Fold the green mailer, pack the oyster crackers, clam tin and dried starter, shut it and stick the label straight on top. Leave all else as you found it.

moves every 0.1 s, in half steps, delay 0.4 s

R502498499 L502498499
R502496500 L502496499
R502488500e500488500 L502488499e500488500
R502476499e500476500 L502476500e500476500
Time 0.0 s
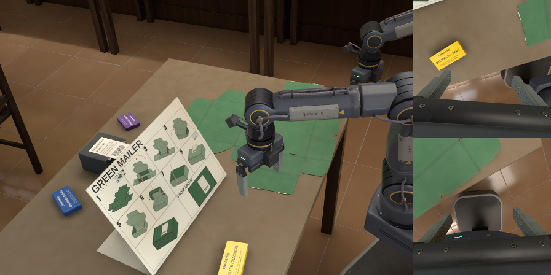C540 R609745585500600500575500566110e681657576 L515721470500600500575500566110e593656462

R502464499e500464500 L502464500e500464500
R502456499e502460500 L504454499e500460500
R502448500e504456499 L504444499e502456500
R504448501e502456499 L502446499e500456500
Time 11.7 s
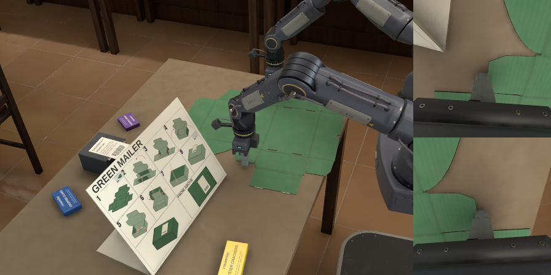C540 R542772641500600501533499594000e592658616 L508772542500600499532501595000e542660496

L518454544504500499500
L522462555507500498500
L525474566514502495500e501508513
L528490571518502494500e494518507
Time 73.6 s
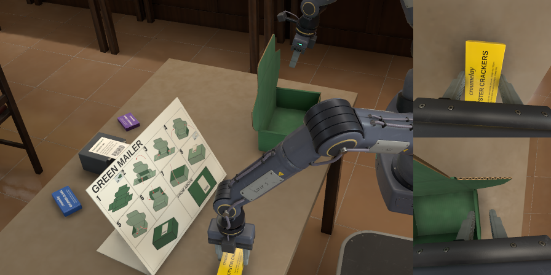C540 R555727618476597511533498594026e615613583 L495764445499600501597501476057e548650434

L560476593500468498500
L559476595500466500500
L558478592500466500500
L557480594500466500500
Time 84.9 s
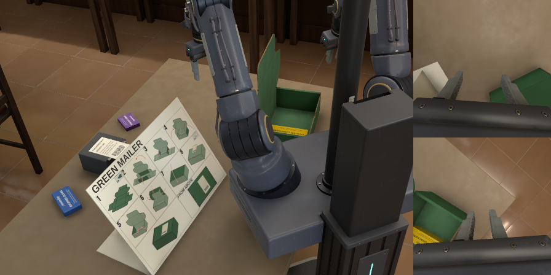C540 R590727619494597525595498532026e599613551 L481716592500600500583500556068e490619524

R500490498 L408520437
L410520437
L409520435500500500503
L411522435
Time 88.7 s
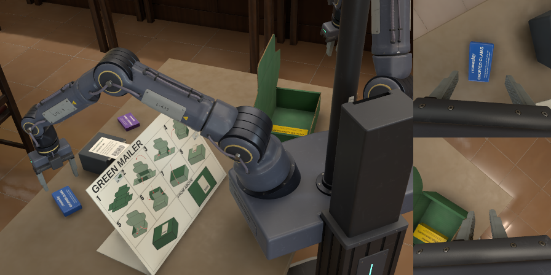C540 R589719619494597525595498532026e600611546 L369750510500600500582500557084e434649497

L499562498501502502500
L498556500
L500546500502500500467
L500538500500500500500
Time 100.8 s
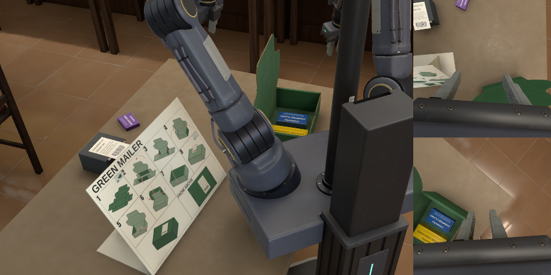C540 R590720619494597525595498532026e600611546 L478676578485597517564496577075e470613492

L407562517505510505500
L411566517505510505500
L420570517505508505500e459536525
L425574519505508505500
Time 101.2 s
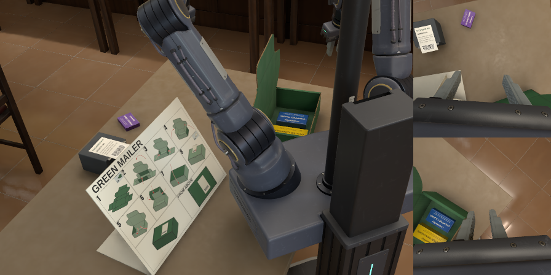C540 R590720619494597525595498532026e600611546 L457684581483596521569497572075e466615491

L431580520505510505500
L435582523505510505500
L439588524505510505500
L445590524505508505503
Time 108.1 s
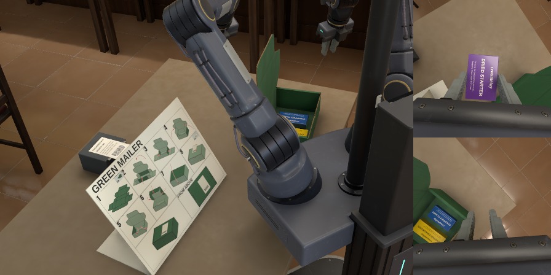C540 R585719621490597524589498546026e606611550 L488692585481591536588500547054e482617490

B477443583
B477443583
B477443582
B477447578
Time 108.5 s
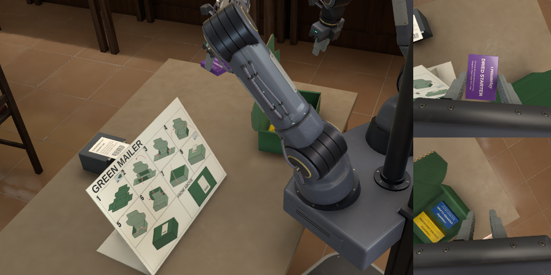C540 R577719622485597521577498564026e612611558 L490692566474591532576500565054e504617472

B478450574
B481455566
B483460558
B485465552
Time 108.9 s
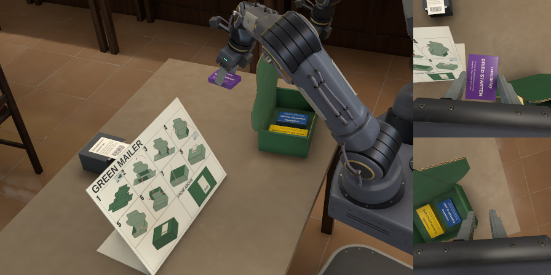C540 R568720622481597517560498580026e618611568 L497692547467591524559500581054e533617459

B487473541
B490479531
B493487520
B497494509
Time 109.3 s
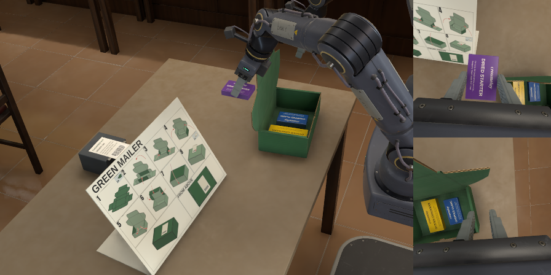C540 R560720620478597513543498590026e620611577 L506693533463591517541500591054e558617454

hold
hold
hold
hold
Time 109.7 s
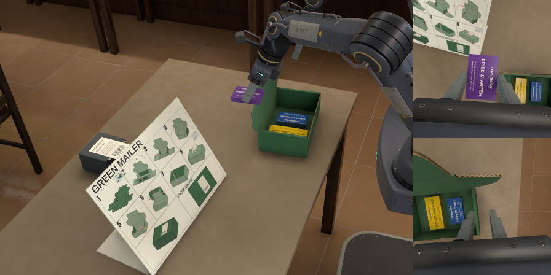C540 R557720619476597511534498594026e621611581 L512692527461591514533500595054e571617453

R504472501497504495515 L527506500500500500490
R504450507493508488540 L550518506
R508448535490510481540 L570534517
R513466563487512476540 L577546531
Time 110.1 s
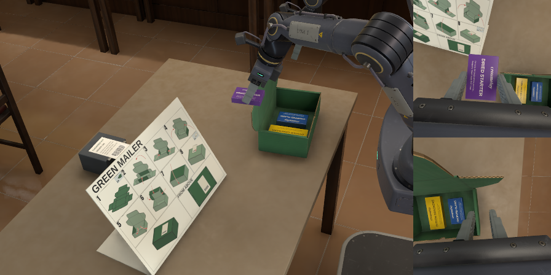C540 R557720619476597511534498594026e621611581 L512693526461591513532500595054e572617453

R514494569487512478540 L574558545
R514518553489510485531 L565564555
R509518529 L559570562
R506506510499500498500 L554570565
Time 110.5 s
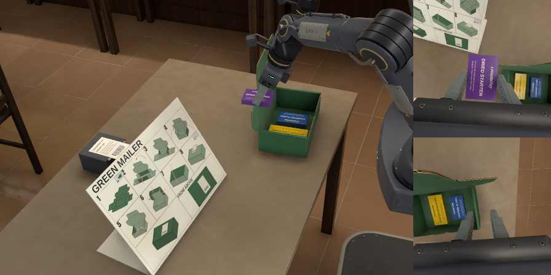C540 R558712621484598508538499593037e621611581 L520696528461591514532500595053e574615453

L547570567e462532588
L539568569e466538588
L535572574
L531570574
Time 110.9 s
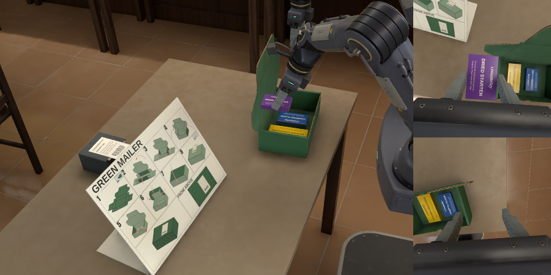C540 R560713633496600501544501590078e613616587 L534710539461591513532500595053e570617464

L525568574
L521566575
L512554563
L505542547
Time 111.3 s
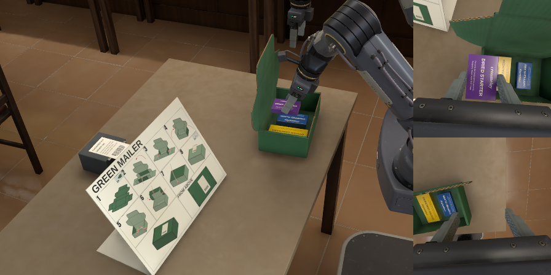C540 R560713633496600501544501590082e613616587 L542725554462591513532500595053e563624484

L502520525
hold
hold
L501498496
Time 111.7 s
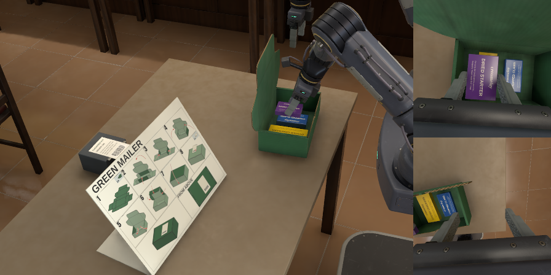C540 R560713633496600501544501590082e613616587 L546739569461591513532500595053e562635502

hold
hold
R501498496
R499496496
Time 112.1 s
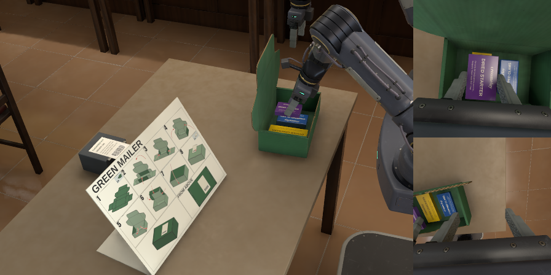C540 R560713633496600501544501590082e613616587 L546742573461591513532500595053e562637506

hold
R501498496
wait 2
L497520497
L495544495e486530515
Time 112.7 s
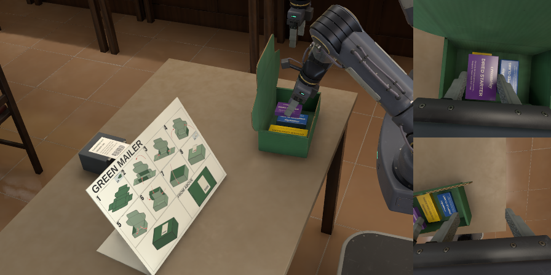C540 R560713633496600501544501590082e613616587 L546742573461591513532500595053e562637506

L495566495
L499572498
L502566499
L502548499
L503536497
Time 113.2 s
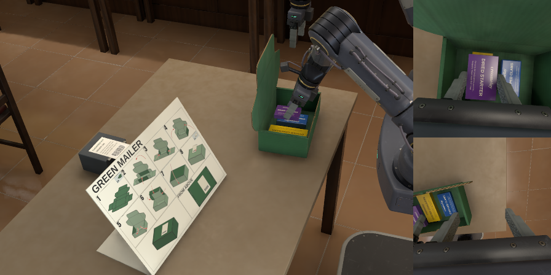C540 R560713633496600501544501590082e613616587 L546746572461591513532500595053e561640507

L501528496500502500512
L500516498
L500504498500500500500
R500498498
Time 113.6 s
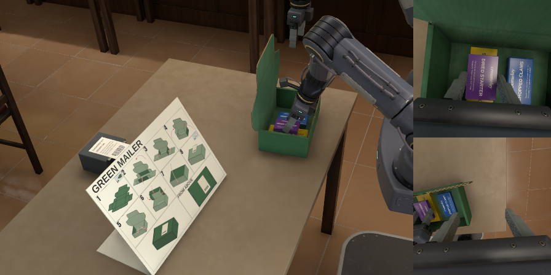C540 R560713633496600501544501590082e613616587 L545760572461591513532500595053e559648513

hold
hold
hold
hold
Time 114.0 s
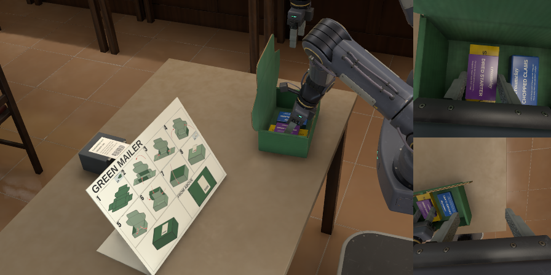C540 R560713633496600501544501590082e613616587 L546763572462591513533500595059e559650515

hold
R499498496 L500472498
L500444498
R499498496 L500414498
L503400497500500500493e503450453
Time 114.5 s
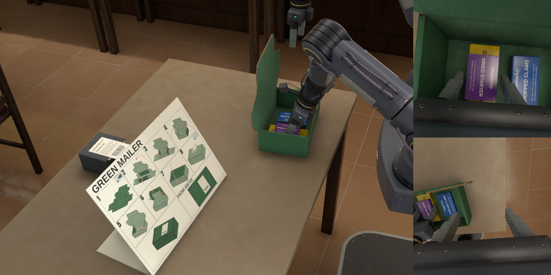C540 R560713633496600501544501590082e613616587 L546764572462591513533500595065e559650515

R500498498 L505392495497500495500
L506390491496500491483
L505386489495500486500
L501390486494498484476
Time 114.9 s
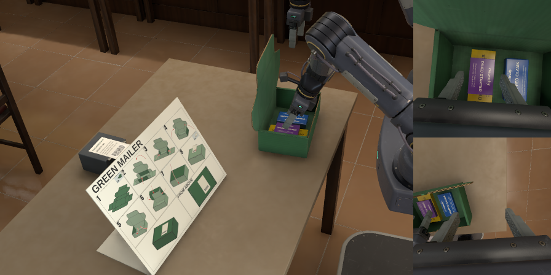C540 R559713633496600501544501590082e613616586 L545751572461591513533500595065e560644511

L495390488494500482500e493478451
L490392489494500482490e492486459
L483392492494500482500e496490472
L479390495494500482489e500494484
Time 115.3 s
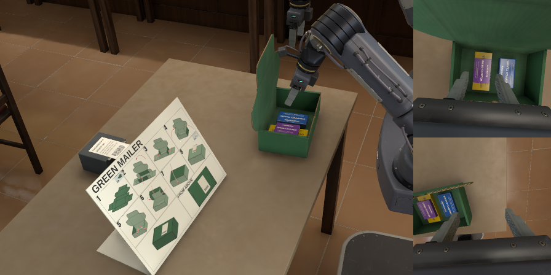C540 R559713633496600501544501590082e613616587 L546728571468594511533500595042e561633499

L468396496494500482500e496504499
L457404500494498484492e494512517
L436420507492498482500
L425444513494500484494
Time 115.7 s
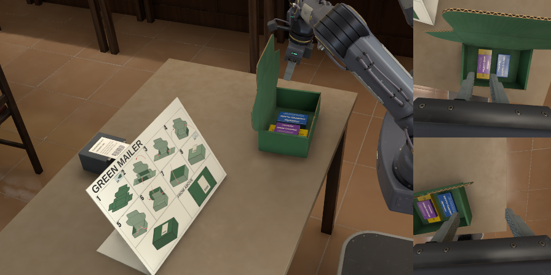C540 R559713633496600501544501590082e613616587 L544705569481598507533500594021e561629490

L426480515493500486500
L443504513496500491500
L467510508497500495500
hold
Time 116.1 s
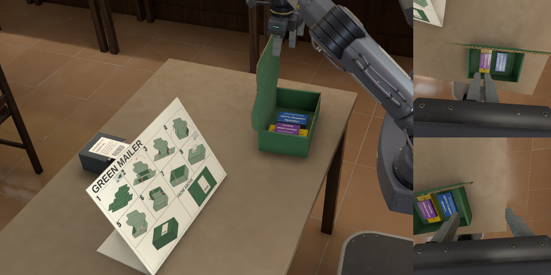C540 R559713633496600501544501590082e613616587 L533686570494600502532500595000e560631492

hold
hold
hold
hold
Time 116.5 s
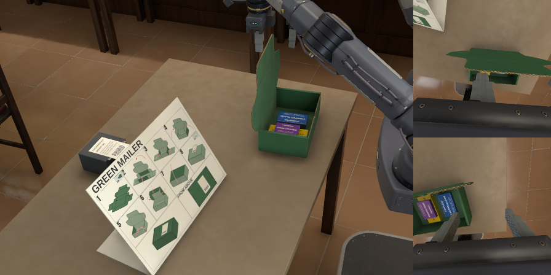C540 R559713633496600501544501590082e613616586 L523686573501600500533500594000e558640503

L499514498
L497528497
L497534497
L497530497
L499522498502500500500
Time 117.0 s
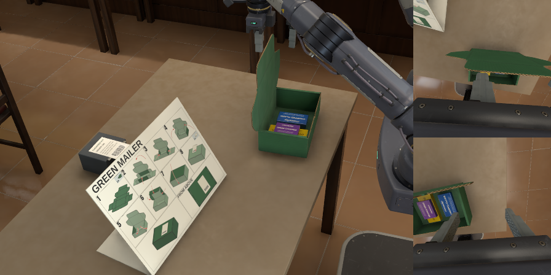C540 R559713633496600501544501590082e613616586 L523686573500600500533500595000e558640504

L503516497
L518510492
L536514486
L550518479e494480464
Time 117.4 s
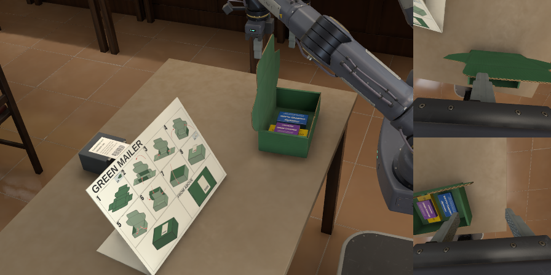C540 R559713633496600501544501590082e613616587 L522692573500600500533500595000e556642503

L559522477
L555526478
L545528482
L536530486
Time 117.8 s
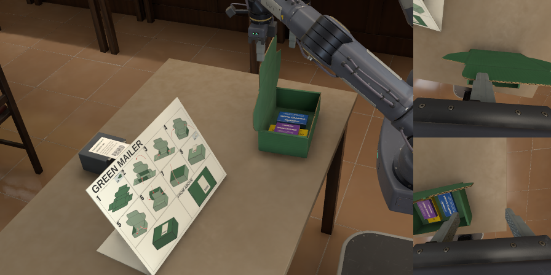C540 R560713633496600501544501590082e613616587 L525693572499600501532499595000e556639499

L532532487
L530536489
L528538488
L528540488
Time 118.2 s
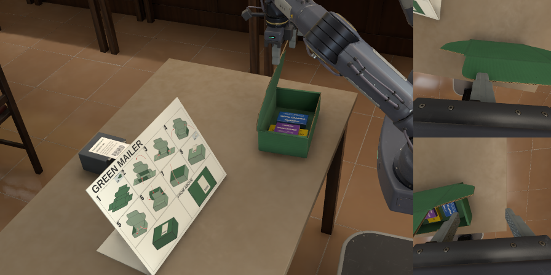C540 R560713632496600501544501590082e613616587 L536695568499600501532499595000e557634492

L525544490
L518548492
L512552495e485518503
L503554497
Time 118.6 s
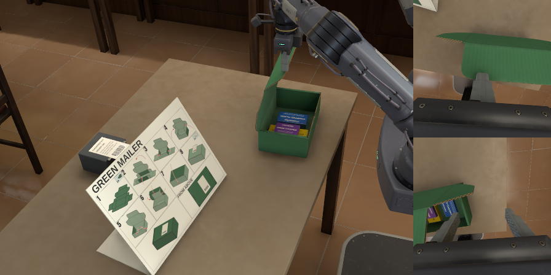C540 R559713633496600501544501590082e613616587 L542701566500600500533500595000e557632489

L496554499
L491550502
L487544503
L485536504
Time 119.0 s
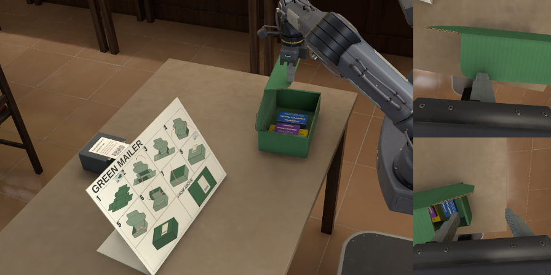C540 R559713633496600501544501590082e613616587 L546710565500600500532500595000e556633489

L489528503
L510502494
L531474483
L535454459
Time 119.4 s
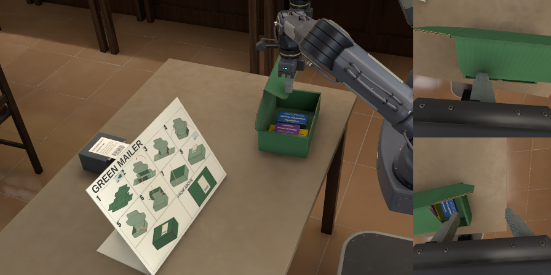C540 R559713633496600501544501590082e613616587 L544720565500600500533500595000e553638491

L522450435500500500518
L485464416500496500500e504470423
L451478412500494500540e497484421
L423492417501490502540e494494431
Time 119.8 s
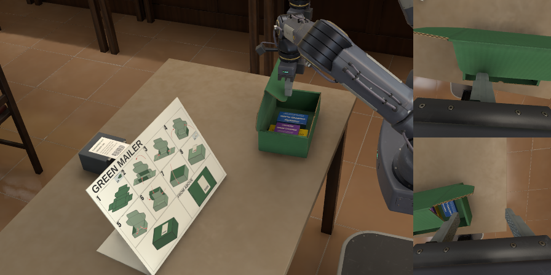C540 R559713633496600501544501590082e613616587 L545721564500600500533500595000e553637490

R498498500 L412498431501486502540e492504449
R478498505 L405502450501486502540e485514470
R454498513500502498500 L400500470499488504536e478524490
R424498523 L395500499500492502500
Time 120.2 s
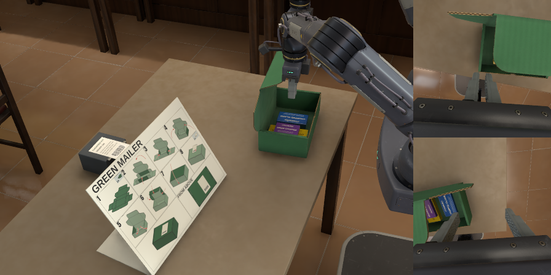C540 R559713633496600501544501590082e613616587 L543713549499600501531500595018e555630475

R412502522502502500500 L401502527
R424526500 L432524551
R443550472 L467548560
R471556458 L499556553
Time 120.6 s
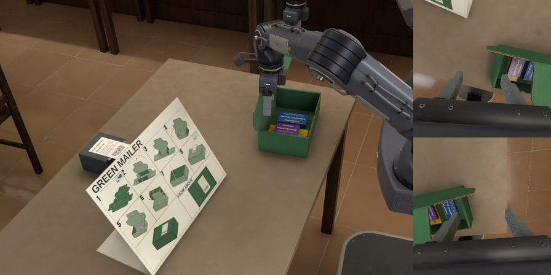C540 R555713634497600501544501590082e609618587 L524713538497600502522499598075e553632468

R487546460500500500500 L513548540
R498526475 L515528522
R500510490 L508510508
hold
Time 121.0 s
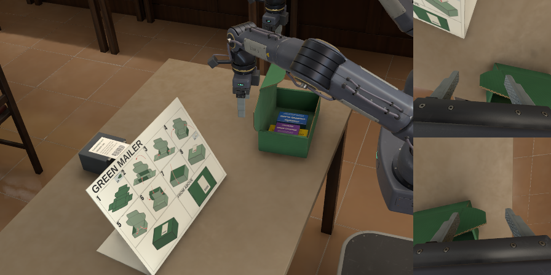C540 R539718634497600502545500589082e597628588 L508718547498600501520499598083e546642479

hold
R502498499
hold
R512500495500500502500 L511500497500500502500
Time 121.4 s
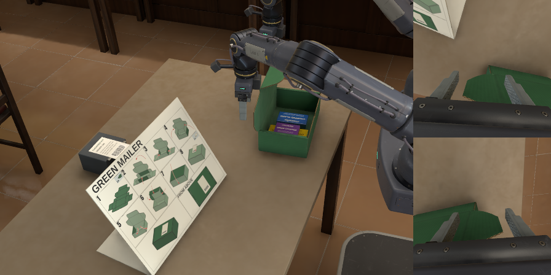C540 R537725629497600501545500589082e594629586 L510725553497600501520499598083e545646484

R528504486501500504500 L531502493501502504500
R534504479e516480485 L538502495
R522500479 L531500501500500500500
R507498481 L517502508
R500500484499500498500 L509502513
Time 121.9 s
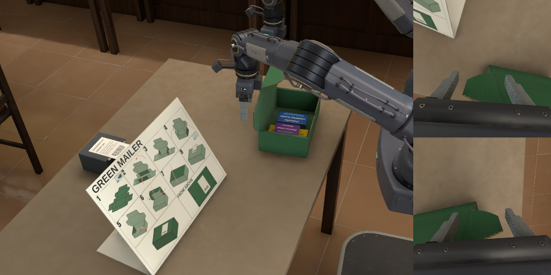C540 R538725629496600501545500589082e595629586 L511725553496600501520500598083e546645484

R501498486500504500500 L508500508500496500500
R505498487499512504500 L514498503503488503500e500498500
R510498486499518506500 L518498502505480505500e503492495
R513500482498524508500 L520498503507474506500
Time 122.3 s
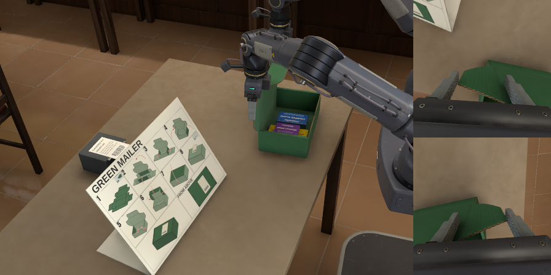C540 R542726625496600502545500589082e598625584 L517726553496600501521500598083e547643483

R513500482497530505500 L520498503508472502500
R511500482494532501500 L519500505507468496500
R508502483489532495492 L517500504507466489492
R508502483485532492500 L517502506508466485500
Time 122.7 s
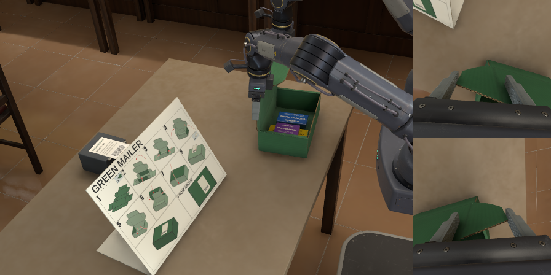C540 R543726624494600503553501585084e599624582 L519726553493600501511500599084e548642483

R508502483482534491500 L515502506508466483500
R507504481480534491500 L517502506511466482500
R505504479481532493500 L517502508513468482500
R506504477479534495500 L520504511513468482500
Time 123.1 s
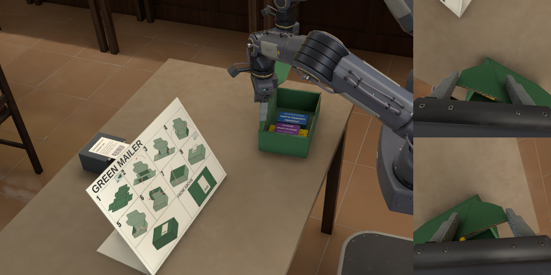C540 R546726623495600501571503570083e599623581 L522726552496600502488497599084e549639482

R506506477479534495500 L520504511514466483500
R504506476478532497500 L518504513516466483500
R502506476478534499492 L518504513516466483490e490510475
R502504476478534499500 L517502514516466485500e492508475
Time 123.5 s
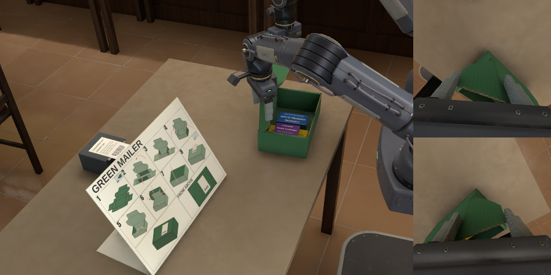C540 R548726622500600491586504551078e597625582 L524727552506600507464496593080e548640480

R500504475478532499500 L517502514515468487500
R500504475477534501500 L517502516517468488500
R498504475477534503504 L517502516520468486500
R498504475476534505500 L516502518522466487504
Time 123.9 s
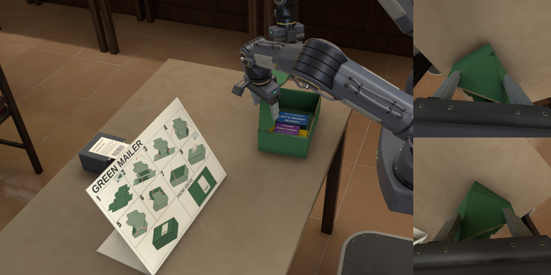C540 R550727619500598478596506527078e596627585 L526727553514597518442494581079e547640476

R495504476478530505500 L514502518519470490500
R495504478483522504504e500504508 L512502517516478494504
R495502480486516505500 L511500515514484495500
R495502480486516505500 L509500515514484495500
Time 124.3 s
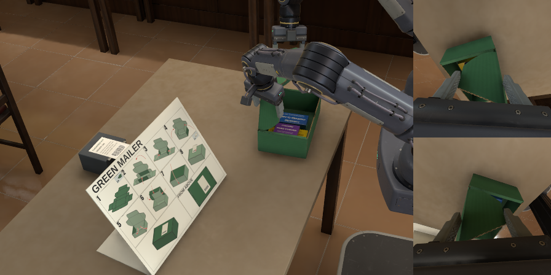C540 R551727617493594466600507501076e597627588 L529727554516594531423492563077e547640471

R495502478486518505500 L511500515514482495500
R495502476482524506500 L510500517516476494500
R494502476484528506500 L510500517516474494500
R493502478488528505500 L510500517513472497500
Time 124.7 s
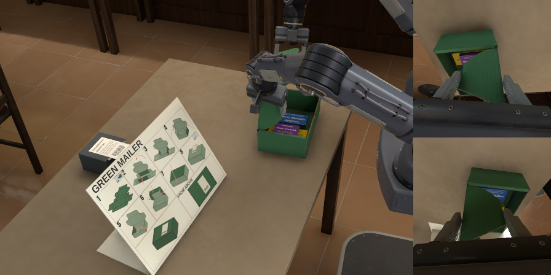C540 R551727615485590459598509482075e599627590 L530728556514590542412491547076e548638467

R497504479494522509500 L513502514510476502500
R507508481501510515500 L518506509509488513500
R515514481505500524500 L524512502511498523500
R521518480509496531500 L529518499511502531500
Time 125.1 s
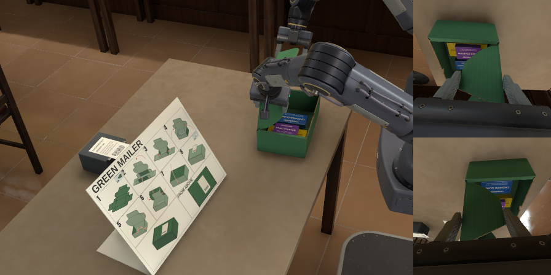C540 R550728613473585455592509462075e601626592 L531728558508585552405491529075e549637465

R523522481510496535500 L532522497512504534500
R523524481512498536500 L533524498512504536500
R523526481510496535500e524508537 L531526499512504534500e557472604
R523526481510496533500 L531526499512504534500e551490613
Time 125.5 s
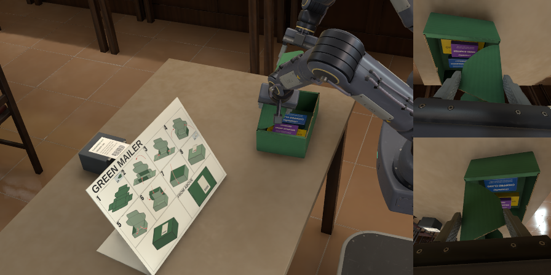C540 R552729611459582459587522456074e607623593 L533730558493581558404478519075e554631467

R521528482510496533500 L527528500510504535500e536512607
R519530482512496534500 L525530500510504535500e520532602
R516530483512496534500 L521530499512504536500
R514530485511496531500 L518528500510502533500
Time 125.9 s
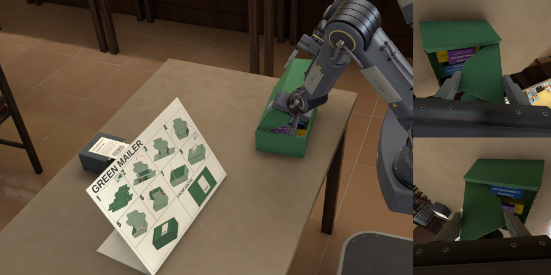C540 R557734609438571466577548458075e616622601 L539734556473571565413453515075e565623482

R509522488509498523500 L514522501508502527500
R505512489505498512500
hold
hold
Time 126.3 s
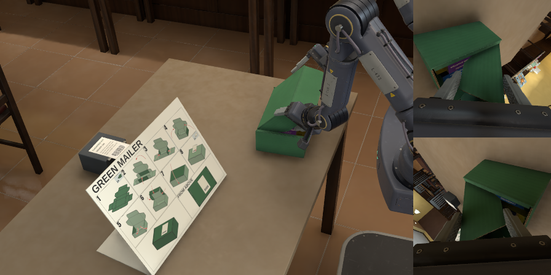C540 R561740608422556472562570464074e616629611 L542740555457556571428431511075e569628503

L505500503500504500512
hold
hold
hold
